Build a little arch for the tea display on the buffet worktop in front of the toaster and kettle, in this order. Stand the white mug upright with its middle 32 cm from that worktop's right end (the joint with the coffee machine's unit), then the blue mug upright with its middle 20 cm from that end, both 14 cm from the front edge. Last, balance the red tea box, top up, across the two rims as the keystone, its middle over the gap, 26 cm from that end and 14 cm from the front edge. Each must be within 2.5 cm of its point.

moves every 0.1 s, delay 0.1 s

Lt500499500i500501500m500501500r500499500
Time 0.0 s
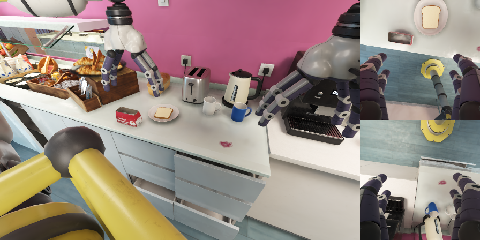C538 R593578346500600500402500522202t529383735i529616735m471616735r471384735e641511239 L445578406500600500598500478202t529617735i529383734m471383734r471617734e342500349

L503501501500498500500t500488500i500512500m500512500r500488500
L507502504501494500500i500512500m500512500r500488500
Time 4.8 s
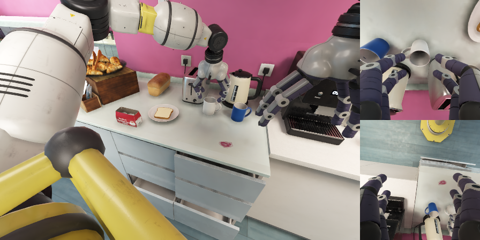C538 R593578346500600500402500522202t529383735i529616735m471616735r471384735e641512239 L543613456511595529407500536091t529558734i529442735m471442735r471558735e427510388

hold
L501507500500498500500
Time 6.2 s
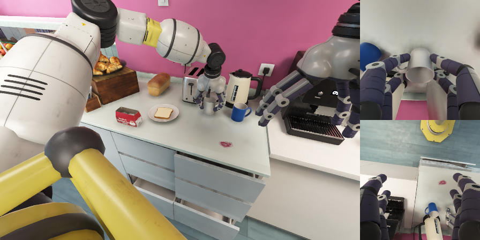C538 R593578345500600500402500522202t529383735i529616735m471616735r471384735e641511239 L543632456510595529405500531057t530541733i529459734m471462733r471538733e430516391

hold
hold
L500498500
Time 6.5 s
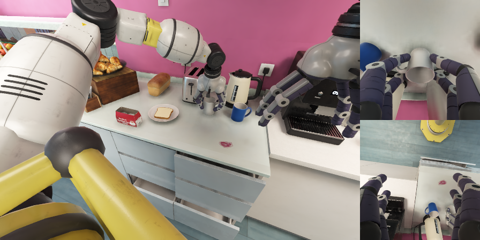C538 R593578345500600500402500522202t529383735i529616735m471616735r471384735e641511239 L543632456510595529405500531056t530541733i529459734m471463733r471538733e430516391

hold
hold
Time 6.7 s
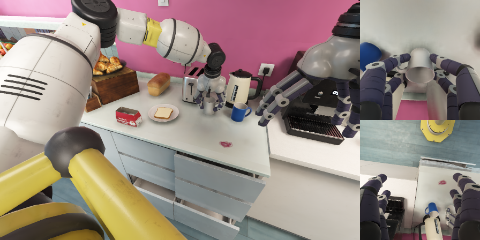C538 R593578346500600500402500522202t529383735i529616735m471616735r471384735e641511239 L543632456510595529405500531056t530541733i529459734m471463733r471538733e430516391

hold
L499489499500501500500
L498480496500503500500
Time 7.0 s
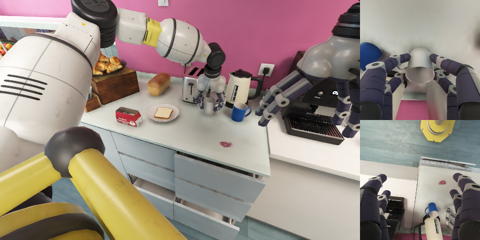C538 R593578346500600500402500522202t529383735i529616735m471616735r471384735e641511239 L543631456510595529405500531056t530541733i529459734m471463733r471538733e430515391

L495474484500508500500
L491477471500514500500e471490496
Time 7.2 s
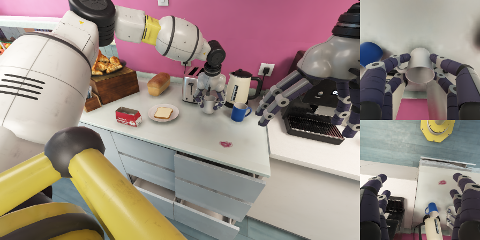C538 R593578345500600500402500522202t529383735i529616735m471616735r471384735e641512239 L543628456510595529405500533054t530540733i529460733m471463733r471537733e429514390

L488484459500518500500e463492497
L485492452499519500500e461496497
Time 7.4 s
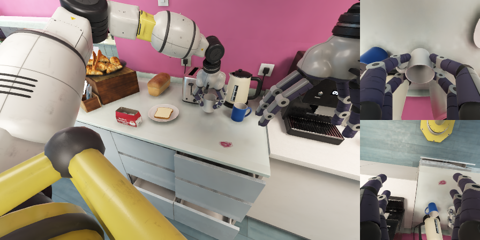C538 R593578346500600500402500522202t529383735i529616735m471616735r471384735e641512239 L542623450513595529409500541054t530540733i529460733m471463733r471537733e423511389

L485498447499519500500e462498497
L484500448499519501500e464502498
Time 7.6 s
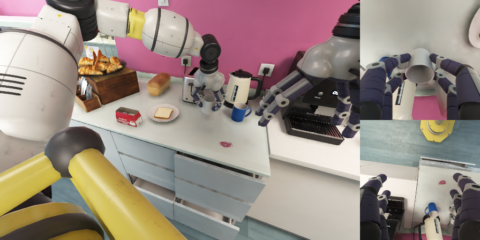C538 R593578346500600500402500522202t529383735i529616735m471616735r471384735e641512239 L538621438518595527417500556054t530540733i529460733m471463733r471537733e411509388

L484500448498520501500
L484501448497520501500
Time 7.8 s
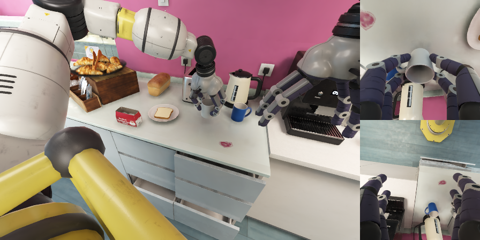C538 R593578345500600500402500522202t529383735i529616735m471616735r471384735e641512239 L536621430520594526424499564054t530540733i529460733m471463733r471537733e407509388

L486502451497520501500
L487505456498519501500e475511500
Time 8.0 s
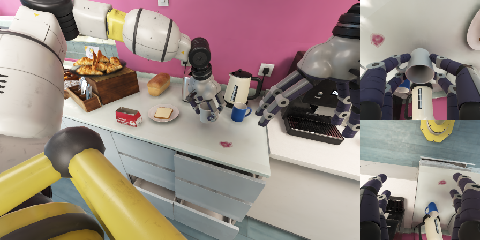C538 R593578346500600500402500522202t529383735i529616735m471616735r471384735e641512239 L532621416524595521437499577054t530540733i529460733m471463733r471537733e398510386

L491510467498516500500
L493513478497512500500
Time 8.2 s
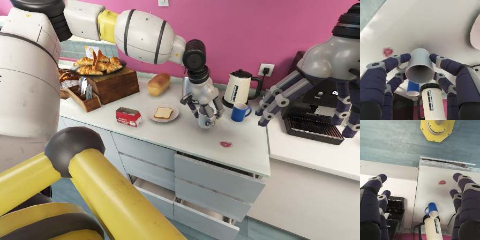C538 R593578346500600500402500522202t529383735i529616735m471616735r471384735e641512239 L530622407526595518447498585054t530540733i529460733m471463733r471537733e393512387

L497510490
L499504497498502501500
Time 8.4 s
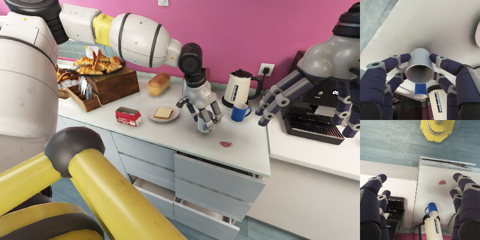C538 R593578345500600500402500522202t529383735i529616735m471616735r471384735e641511239 L529624404528595516453499588054t530540733i529460733m471463733r471537733e392513387

hold
hold
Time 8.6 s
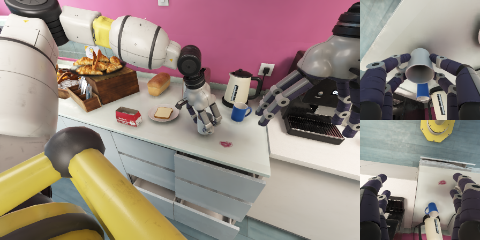C538 R593578346500600500402500522202t529383735i529616735m471616735r471384735e641511239 L529625403528595515455500589054t530540733i529460733m471463733r471537733e392514387

hold
hold
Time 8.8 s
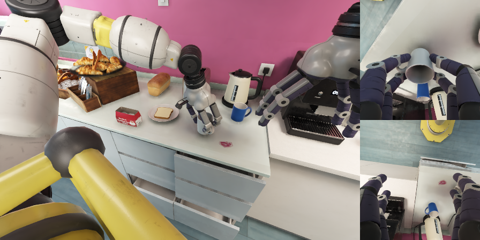C538 R593578346500600500402500522202t529383735i529616735m471616735r471384735e641511239 L529625403527595514455500589054t530540733i529460733m471463733r471537733e392514387

L500500500
L500501500
